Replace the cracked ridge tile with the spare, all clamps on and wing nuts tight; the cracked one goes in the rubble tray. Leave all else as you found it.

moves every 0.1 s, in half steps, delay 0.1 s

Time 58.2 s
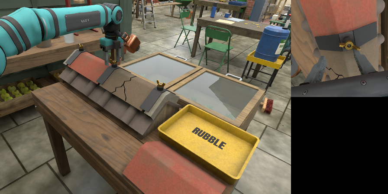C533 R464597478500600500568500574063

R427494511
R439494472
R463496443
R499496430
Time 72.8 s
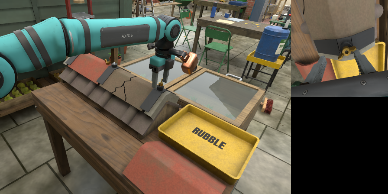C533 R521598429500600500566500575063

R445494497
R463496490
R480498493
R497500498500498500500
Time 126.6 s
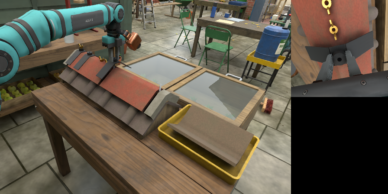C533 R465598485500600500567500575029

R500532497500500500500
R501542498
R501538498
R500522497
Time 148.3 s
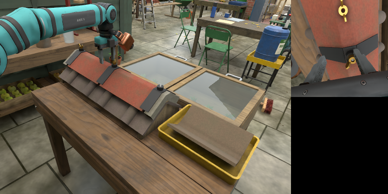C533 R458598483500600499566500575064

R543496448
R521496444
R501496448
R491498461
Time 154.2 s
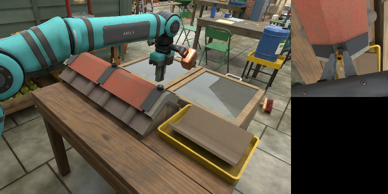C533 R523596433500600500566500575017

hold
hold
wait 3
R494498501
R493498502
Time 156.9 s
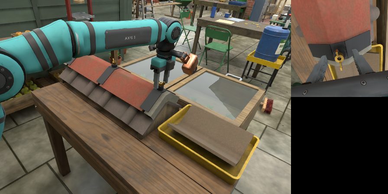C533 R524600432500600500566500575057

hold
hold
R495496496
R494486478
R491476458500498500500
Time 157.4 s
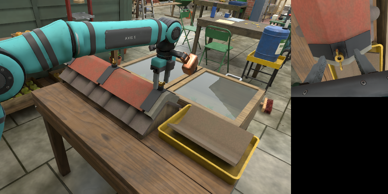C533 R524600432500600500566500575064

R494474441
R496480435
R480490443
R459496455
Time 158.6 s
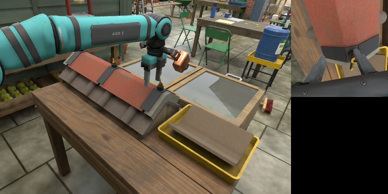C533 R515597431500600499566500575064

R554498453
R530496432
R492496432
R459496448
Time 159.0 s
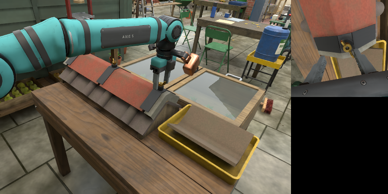C533 R523598425500600500566500575064

R435498480
R428498514
R441498546
R466498567
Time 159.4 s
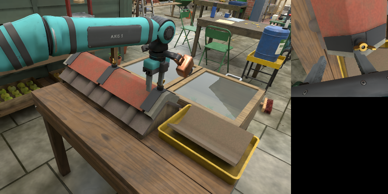C533 R515598421500600500566500575064

R501498566
R535498550
R559500518
R568498485
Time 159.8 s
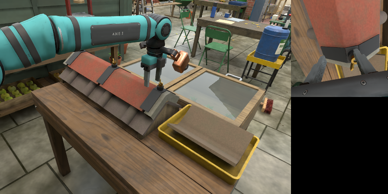C533 R515597431500600499566500575064

R554498453
R530498432
R492496432
R459496448
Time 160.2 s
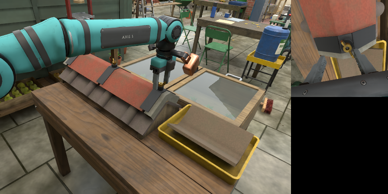C533 R523598425500600500566500576064

R435496480
R429498512
R441498546
R466500567
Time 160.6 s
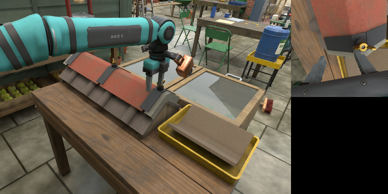C533 R515598421500600500566500575064

R501500566
R535500550
R560498517
R568498485
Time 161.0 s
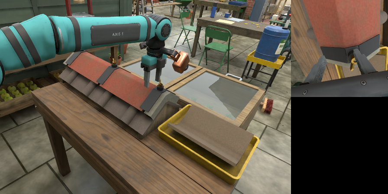C533 R515598431500600499566500575064

R554498453
R530498432
R492496432
R459496448
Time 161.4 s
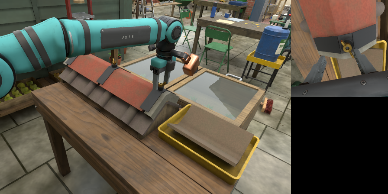C533 R523598425500600500566500575064

R435496480
R428498514
R441498546
R466498567
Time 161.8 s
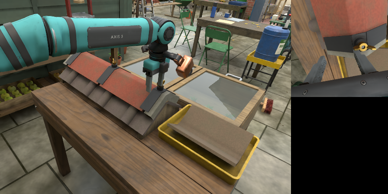C533 R515598421500600500566500575064

R501498566
R535498550
R557500517
R565498486
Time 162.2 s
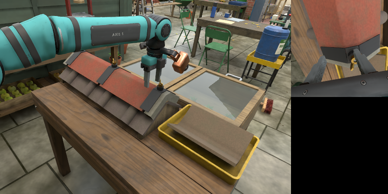C533 R515598431500600499566500575064

R552498459
R530498445
R507498446
R492498454
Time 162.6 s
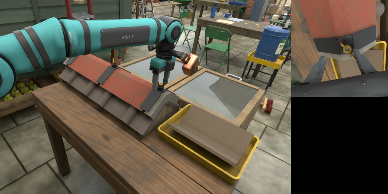C533 R523598426500600500566500575064

R487496471
hold
hold
hold
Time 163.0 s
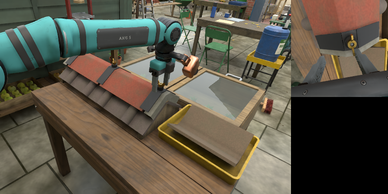C533 R522599423501600501565499576067

hold
R500486500496502502506
R506474509496500502540
R505446511496500502540
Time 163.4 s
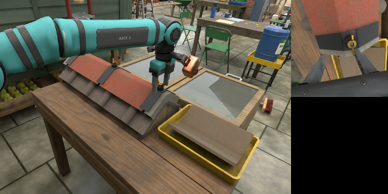C533 R523598423501600501566499575065

R499420504497500500540
R487402491497500500522
R471390471
R459380458500500500500
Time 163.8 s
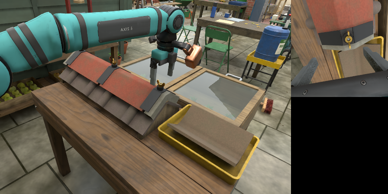C533 R523587423500600500566500575110

R456384452
R464416464
R478450479
hold
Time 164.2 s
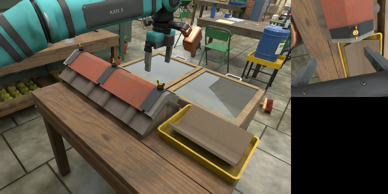C533 R516570416500600500566500575110

hold
hold
hold
hold
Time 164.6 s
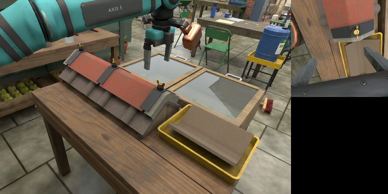C533 R516569416500600500566500575110

hold
hold
hold
hold
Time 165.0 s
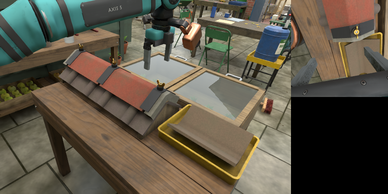C533 R516569416500600500566500575110

hold
hold
hold
hold
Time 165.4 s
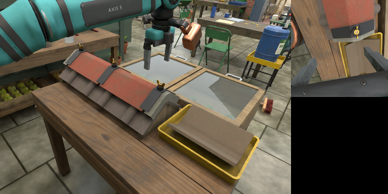C533 R516569416500600500566500575110

done
